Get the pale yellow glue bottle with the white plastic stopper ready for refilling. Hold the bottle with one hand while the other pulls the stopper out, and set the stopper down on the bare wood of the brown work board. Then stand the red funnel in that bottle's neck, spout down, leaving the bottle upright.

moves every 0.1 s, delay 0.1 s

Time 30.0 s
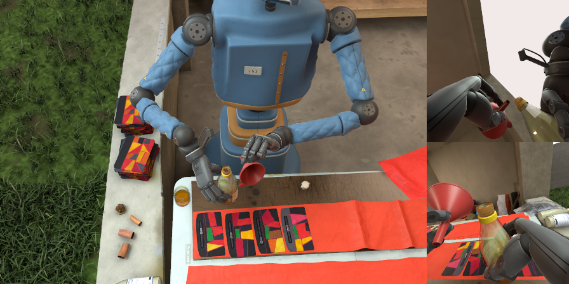C554 R508784409575565488484500401060t517508625i527583624m506586624r484583621e431773500 L522756415450507414526596493000t517466623i524442625m506456565r487458558e628764472

Ri501485499r497496500 L492487497483500493500
Ri501485499r497496500 L492487498483500493500
Ri501484498r497496499 L492486498483500493500
Ri501484498r497496499 L492487497483500493500
Ri501484498r497497500 L492487497483500493500
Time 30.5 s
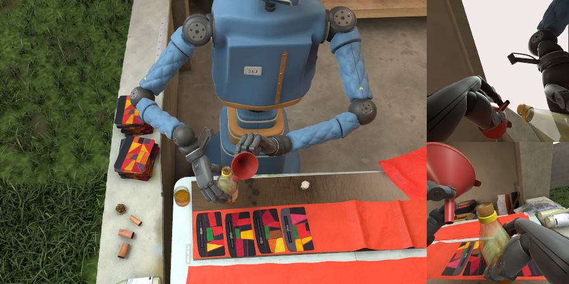C554 R508784409575565488484500401060t517508625i527583625m506586624r484583621e431773500 L517749413449485415538585462000t517466623i524442625m506456565r487458558e623758467

Ri501485498r497497500 L492487497483500493500
Ri501485498r497497500 L492487497483500493500
Ri501485498r497497500 L492487497483500493500
Ri501485499r497497500 L493489498483500493500
Ri501485499r497497500 L494492498483500493500
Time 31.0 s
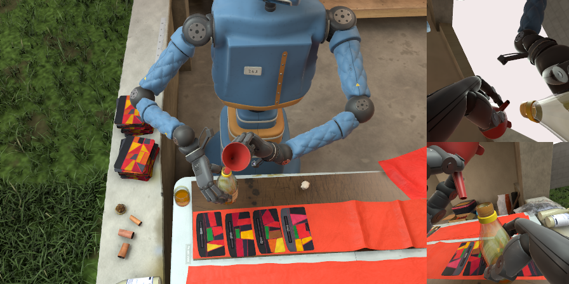C554 R508784409575565488484500401060t517508625i527583624m506586624r484583621e431773500 L512742411446465424548562438000t517466623i524442625m506456565r487458558e617749463

Ri501485499r497497500 L495496497483500494500
Ri501484498r497497500 L496500498483500494500
Ri501484498r497497500 L497504499483500494500
Ri501484498r497497500 L499503499485500495500t502495499i499507497m500499499r500499499
Ri501485498r497497500 L499502500489500497500
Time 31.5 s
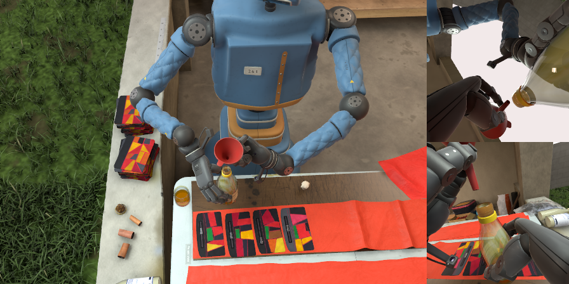C554 R508784409575565488484500401060t517508625i527583624m506586624r484583621e431773500 L509742410441448438554532422000t517466623i524442625m506456565r487458558e610745462

Ri501485498r497497500 L500501501494500498500
Ri501485498r497497500 L501499501
Ri501485499r497497500
Ri501485499r497497500
Ri501485499r497497500
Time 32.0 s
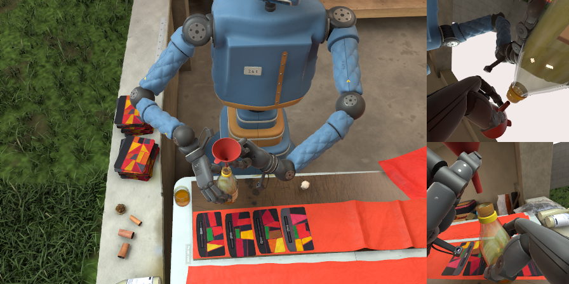C554 R508784409575565488485500401060t517508625i527583624m506586624r484583621e431773500 L508742410439445442554524420001t517467623i524443624m506455565r486457557e609745462

Ri501484498r497497500
Ri501484498r497497500
Ri501484498r497497500 L502498502
Ri501485498r497497500
Ri501485498r497497500
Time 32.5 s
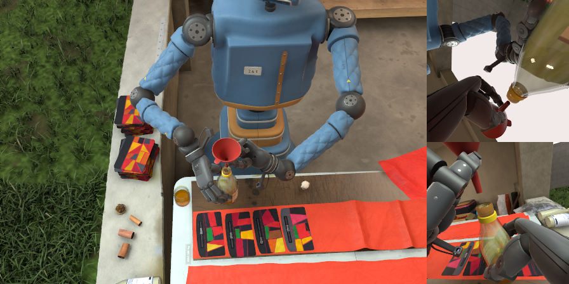C554 R508784409575565488485500401060t517508625i527583624m506586624r484583621e431773500 L508742410439445442554525420001t517467623i524443624m506455565r486457557e609745462

Ri501485498r497497500
Ri501485499r497497500
Ri501485499r497497500 L501501502
Ri501485499r497497500 L500506503
Ri501484498r497497500 L500511504
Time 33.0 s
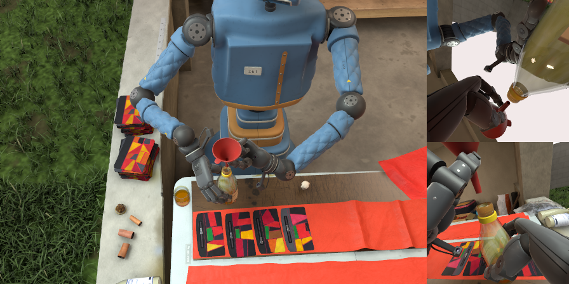C554 R508784409575565488485500401060t517508625i527583625m506586624r484583621e431773500 L508743410439445442554525420001t517467623i524443624m506455565r486457557e609745462

Ri501484498r497497500 L500512503
Ri501484498r497497500 L501511502
Ri501485498r497497500 L502510502
Ri501485498r497497500 L502511502
Ri501485498r497497500 L501511502
